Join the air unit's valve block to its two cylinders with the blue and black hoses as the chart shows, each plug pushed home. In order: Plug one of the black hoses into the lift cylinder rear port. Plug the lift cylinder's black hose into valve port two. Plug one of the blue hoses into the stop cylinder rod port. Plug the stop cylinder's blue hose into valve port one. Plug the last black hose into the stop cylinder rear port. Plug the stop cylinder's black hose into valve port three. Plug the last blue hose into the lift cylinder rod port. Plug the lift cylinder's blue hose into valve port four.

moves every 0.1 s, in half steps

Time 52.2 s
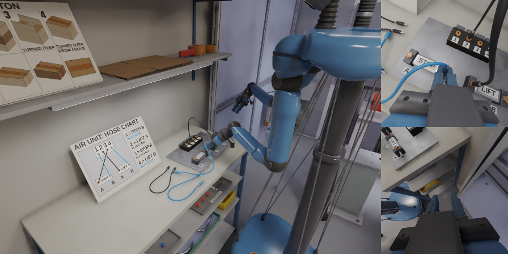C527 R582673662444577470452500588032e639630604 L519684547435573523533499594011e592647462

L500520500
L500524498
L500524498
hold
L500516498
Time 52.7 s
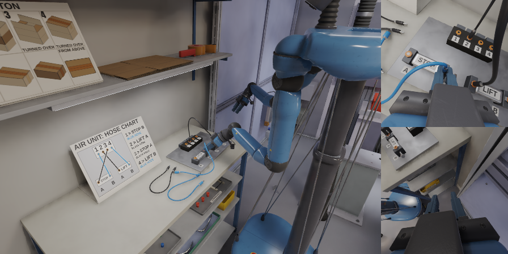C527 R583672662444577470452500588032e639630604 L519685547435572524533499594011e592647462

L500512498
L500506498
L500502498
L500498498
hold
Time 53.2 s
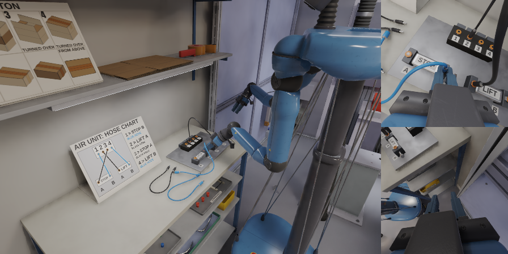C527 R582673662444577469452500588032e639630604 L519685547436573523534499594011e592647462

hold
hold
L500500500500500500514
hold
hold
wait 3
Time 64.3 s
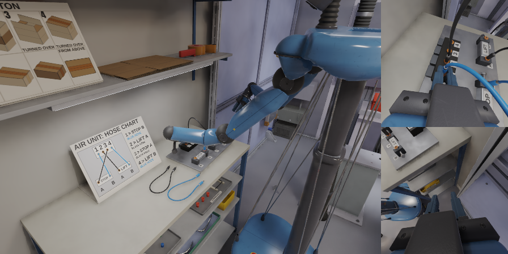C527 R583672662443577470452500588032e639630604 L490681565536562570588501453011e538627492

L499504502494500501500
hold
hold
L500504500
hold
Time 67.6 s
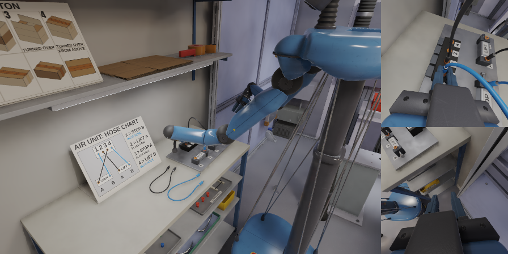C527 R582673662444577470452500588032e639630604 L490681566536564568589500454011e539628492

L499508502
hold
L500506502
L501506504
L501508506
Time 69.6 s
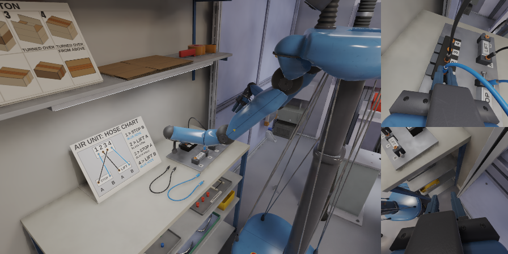C527 R582673662444577470452500588032e639630604 L489682565536564568589500454011e539629492

L500504500
hold
L500504498500500500500
L500506500
L500508500
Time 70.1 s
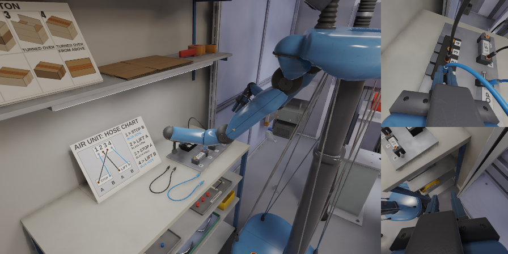C527 R582673662444577470452500588032e639630604 L489683565536564568589499454011e539628492

L502510500500500500500
L502508500
L500508500500500498500
L500510500500500498500
L502512500500500500500
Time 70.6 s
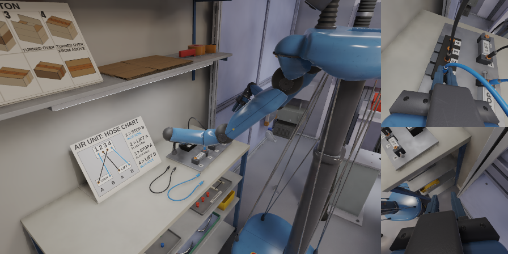C527 R582672662444577470452500588032e639630604 L489683565537562569589499454011e538627492

L502512501500500500500
L502512501500500498500
L502514501501500498500
hold
L502514501
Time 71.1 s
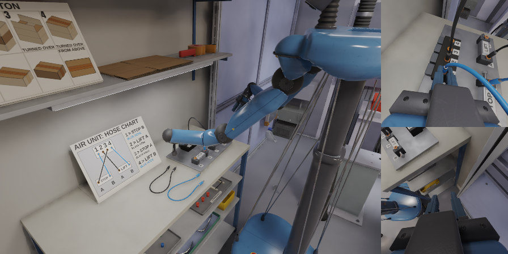C527 R582672662444577470452500588032e639630604 L489684565537560571589500454011e537627492

L502514501500500498500
L498502500500500500500
hold
L499502502
hold
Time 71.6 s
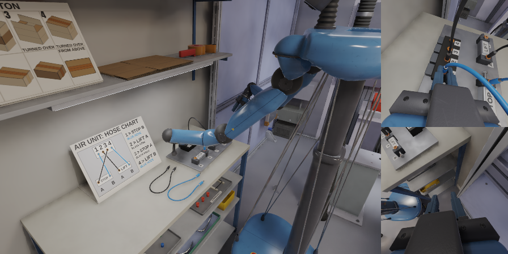C527 R582673662444577470452500588032e639630604 L489684565538560570588499453011e537627492

hold
hold
L499502502500500500514
L499502502500500500510
hold
hold
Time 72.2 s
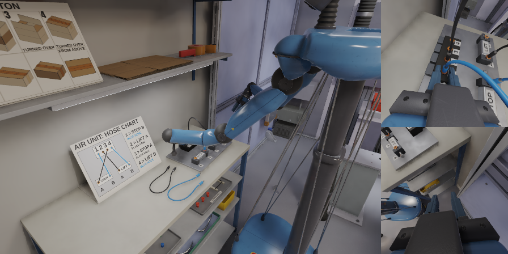C527 R582673662444577470452500588032e639630604 L489684565538560570588499453021e537627492

hold
L502498501495498503500
L505500503491498506479
hold
L499500502499500502500
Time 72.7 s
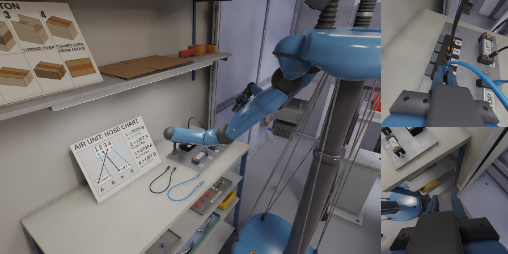C527 R582672662444577470452500588032e639630604 L490684565535564568589500454011e539628492

hold
hold
L498506500
L498512500
L498518500
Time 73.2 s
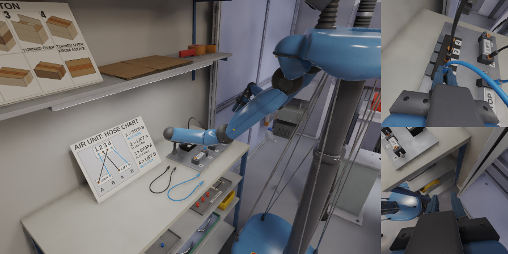C527 R582672662444577470452500588032e639630604 L490684565536564568589500454011e539628492

L498522500
L499524502
L499520502
L499512502
L498504500
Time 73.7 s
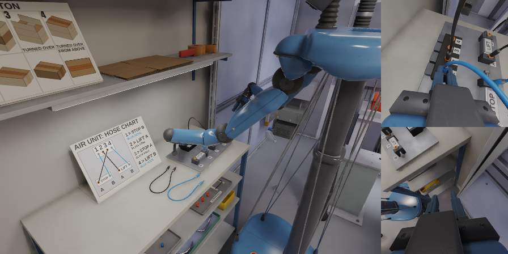C527 R583672662443577470452500588032e639630604 L490685565536563569589501453011e538627492

L499498502
L499496502
L499494502
hold
hold
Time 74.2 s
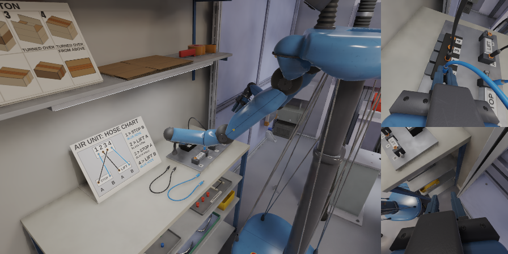C527 R582673662444577470452500588032e639630604 L490685565535565568589500454011e539628492

hold
L498498500
L498502500502500500515
L498502500500500500513
hold
hold
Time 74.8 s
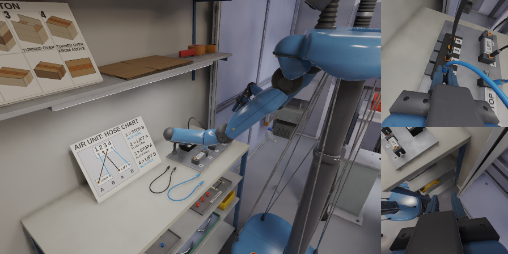C527 R582672662444577470452500588032e639630604 L490685565536565568588500453021e538628492

hold
hold
hold
L496494491
L490490478500500500508
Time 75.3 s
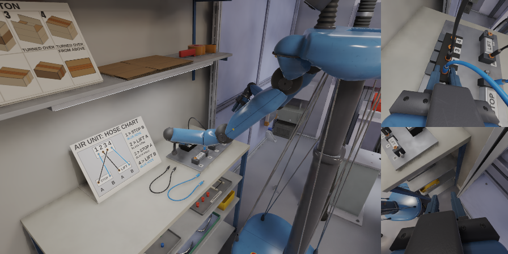C527 R582673662444577470452500588032e639630604 L489685565535565568589500454024e538628492

L480484462
L472480447499500502500
L464478429493500504500
L458478416487500505500
L455478410485500508500
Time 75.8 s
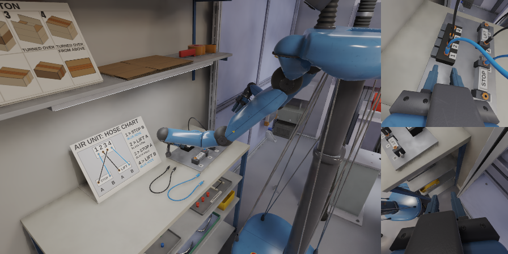C527 R582673662444577469452500588032e639630604 L480680548533569564589500454032e536628486

L452484409485500508500
L452488409489500505500
L456490414491500504500
L466494432
L478496454
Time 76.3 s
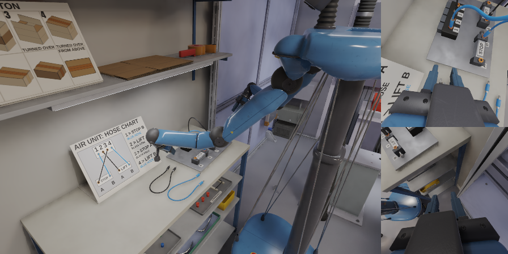C527 R582673662444577470452500588032e639630604 L468677525529576558589500454032e530624478

L488498478498500500500
hold
hold
hold
L500500498494490500500
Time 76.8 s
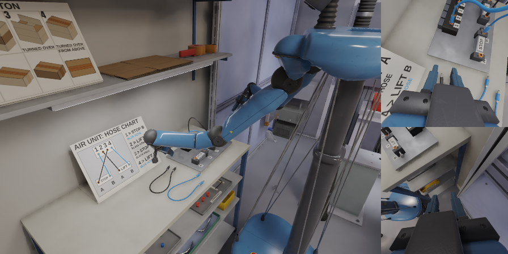C527 R582673662444577469452500588032e639630604 L467677523529577557589500454032e528623477

L499502494487474497500
L498504492482458492500
L498504490479446489500
L498504490481438488500
L500504490482434486500
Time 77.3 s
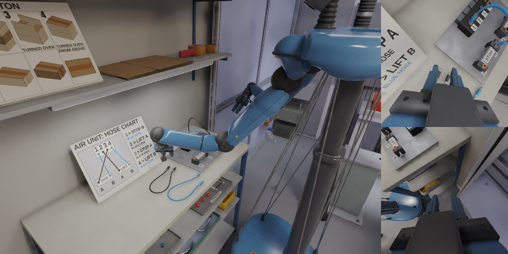C527 R582673662444577470452500588032e639630604 L466678521512584552599489495032e538631477

L499504488485434483500
L499504488489434482500
L499504488493434481500
L501504489497434478500
L501504489498434476500
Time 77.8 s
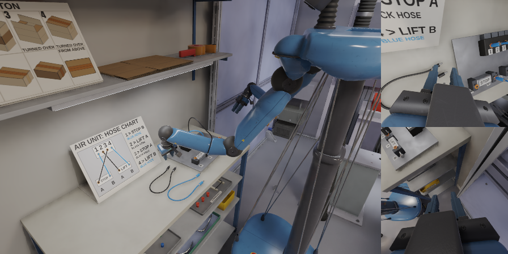C527 R582673662444577470452500588032e639630604 L466679517496589546579474556032e546636476

L501502489499436473500
L503502489503438470500
L505504488504438468500
L505504488504438466500
L503502489506440466500
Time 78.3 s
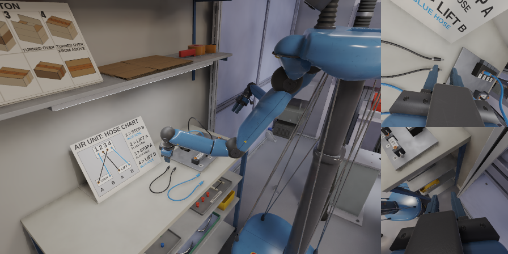C527 R582673662444577470452500588032e639630604 L467680514495589544523458588032e548637475

L504502491505442464500
L506502490507444461500
L506502490506446457500
L508504492505446455500
L506504492505448453500
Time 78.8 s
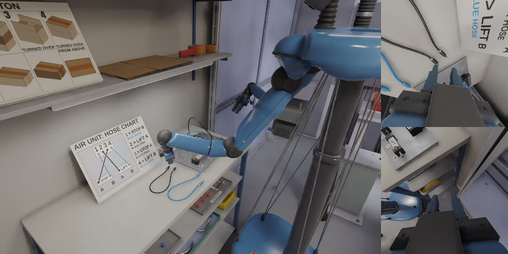C527 R582673662444577470452500588032e639630604 L468681512504587548459457581032e545636474

L508504492504450451500
L509504494502452450500
L509504494501456448500
L507506494502462450500
L505508497501468456500
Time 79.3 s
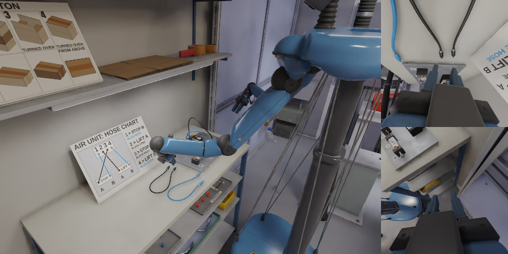C527 R582673662444577470452500588032e639630604 L470682510522580556415487551032e537631472

L505514497499478471500
L503518495499490486500
L501512498
L502502500500498500500
hold
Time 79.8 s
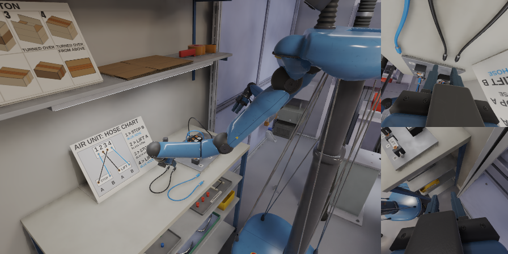C527 R582673662444577470452500588032e639630604 L471685509527577558409500542032e534629471

L500500500500500500500
hold
hold
L507522513500498500493
L515542527500496500500
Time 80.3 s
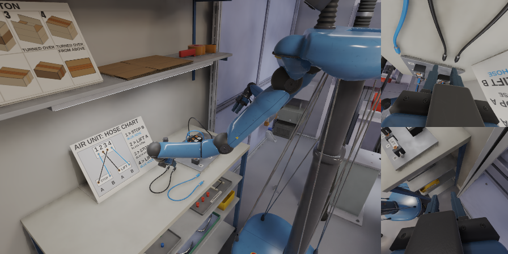C527 R582673662444577470452500588032e639630604 L471687511527577558409500541032e535629472

L516546529500496500500
L510540522500496500500
L505532513
L503524503
L500512498
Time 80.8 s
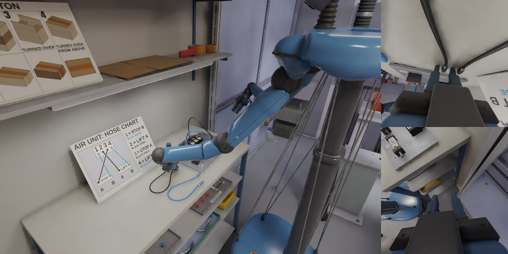C527 R582673662444577470452500588032e639630604 L474698516526576559408501539025e535629473

L500504498
hold
L500504498498500500475
hold
hold
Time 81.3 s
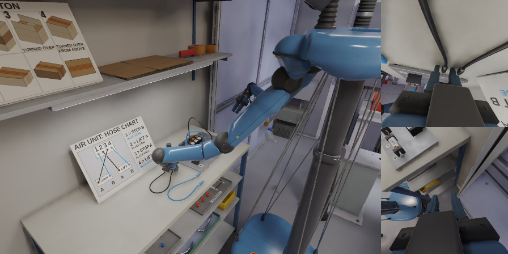C527 R582673662444577469452500588032e639630604 L474698516525577559408500539025e535629474

hold
hold
hold
hold
hold
L505484497
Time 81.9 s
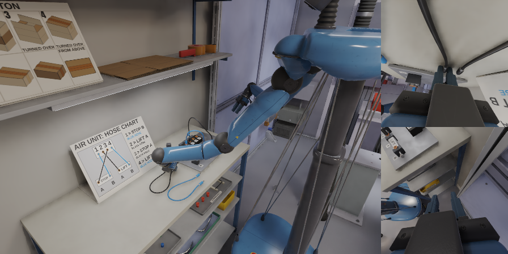C527 R582673662444577469452500588032e639630604 L474698516525577559408500539011e535629474

L511464495499500504500
L513458493495504520500
L516462492490508535500
L521462493489510546500
L529462493485516555500
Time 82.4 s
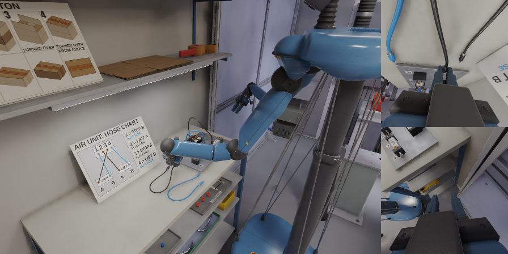C527 R582673662444577469452500588032e639630604 L478688514508584553412481544011e552639473

L536462495482522560500
L539464499480526561500
L544468501478530559500
L547472507475534556500
L549476515474538552500
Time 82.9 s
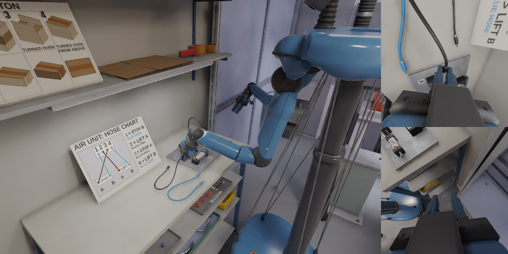C527 R582673662444577469452500588032e639630604 L489679514471588539447452570011e581646470

L550482520473542548500
L549488523470544547500
L546494526468544545500
L538498530466540544500
L528502530464536544500
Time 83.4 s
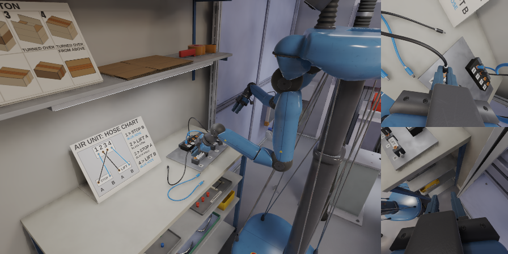C527 R582673662444577469452500588032e639630604 L501676520447579530501465594011e599646462

L519508528462530545500
L512510524463522542500
L505512519471516534500
L500516515483508521500
L500514508490502511500
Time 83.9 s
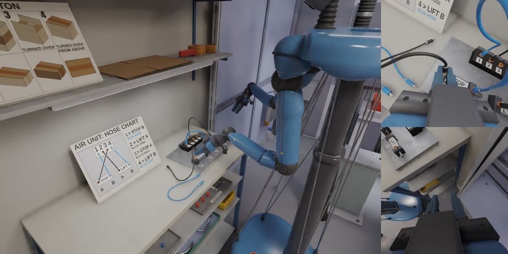C527 R582673662444577470452500588032e639630604 L504679526427565521526498597011e601645455

hold
L500502500
hold
hold
hold
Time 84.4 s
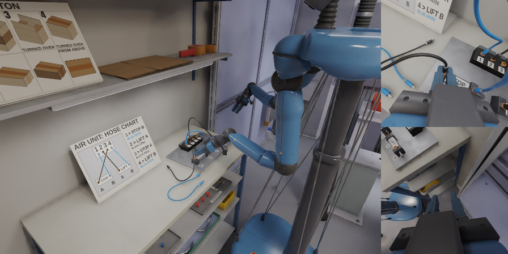C527 R582673662444577470452500588032e639630604 L504680527426564520526500597011e600645455

hold
hold
hold
hold
hold
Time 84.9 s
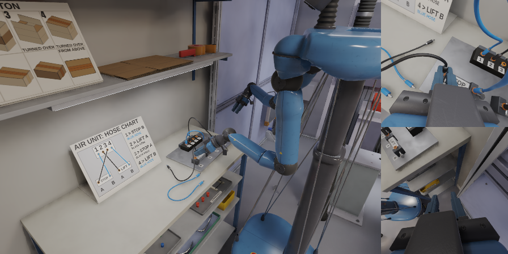C527 R582673662444577470452500588032e639630604 L504680527426564520526500597011e600645455

L500500498
L501504496
L501508496
L501510498
L500512500
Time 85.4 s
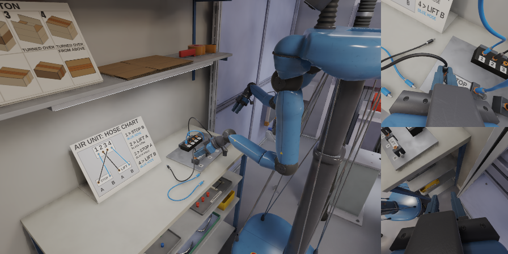C527 R582673662444577470452500588032e639630604 L504681526426564520526500597011e601645455

L500512500
L500510500
L500512498
L500514498
L500516498
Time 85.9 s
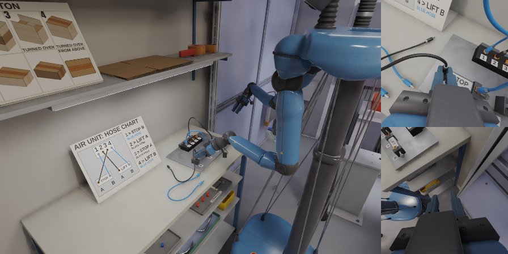C527 R582673662444577470452500588032e639630604 L504684526426564520526500596011e601645455

L500516498
L500518498
L500522498
L500526498
hold
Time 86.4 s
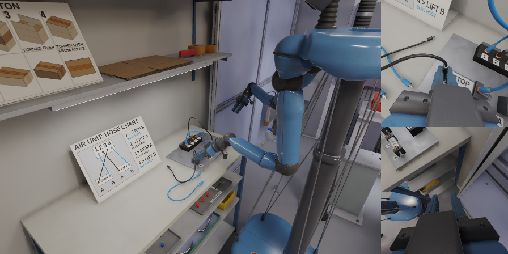C527 R583673662444577470452500588032e639630604 L504685526425563520526500597011e601645454

L500514498
L500510498
L500504498
L500500498
L500496498
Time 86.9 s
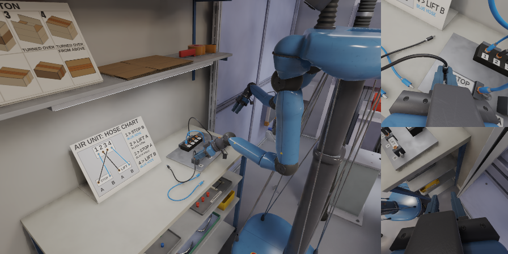C527 R582673662444577469452500588032e639630604 L504685526426564520526500596011e601645455

hold
hold
L500498498
L500500498500500502515
L500500498500500502513
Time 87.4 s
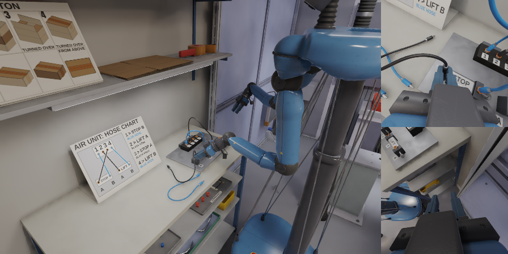C527 R582673662444577470452500588032e639630604 L504685526426564520526500596011e601645455

hold
hold
hold
hold
L502500501
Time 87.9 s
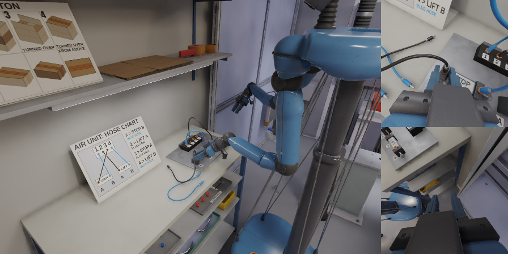C527 R582673662444577470452500588032e639630604 L504685526426564520526500596024e601645455

L510496498
L519490495
L532484490500500498505
L544476487499500496508
L554468484497500486500
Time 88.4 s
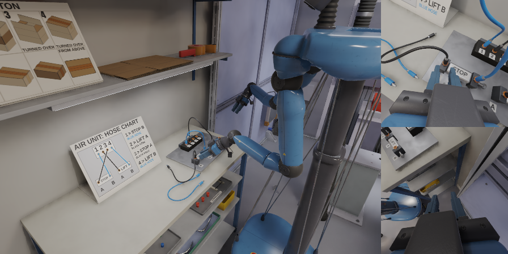C527 R582673662444577469452500588032e639630604 L513681524427566520526500596024e603644449

L556462486494500477500
L539464490495502479500
L517472496496502484500
L504486499498500490500
hold
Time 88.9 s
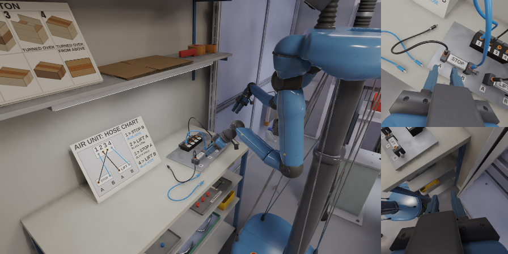C527 R582673662444577469452500588032e639630604 L520674522438577517527500596032e603644449

hold
hold
L500476498
L496454499502498500500
L485442500516486492500
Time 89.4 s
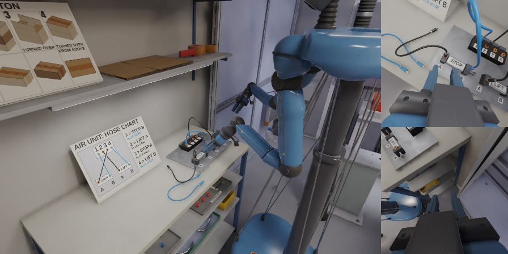C527 R582673662444577470452500588032e639630604 L519668522439577518525497597032e603644450

L475440498535472483500
L468450496544462479500
L464464495544458479500
L459476494542456479500
L457482492542454477500
